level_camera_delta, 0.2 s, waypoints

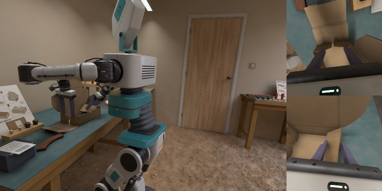R -424 368 1210, -66 75 6, 30 19 94, 51. L -496 350 997, 2 99 10, -93 -1 37, 71. Base. Camera 434, 1 20 98, 100 -5 0

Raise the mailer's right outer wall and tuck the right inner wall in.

R500521504517501502490 L502513497498500499501 B500500500
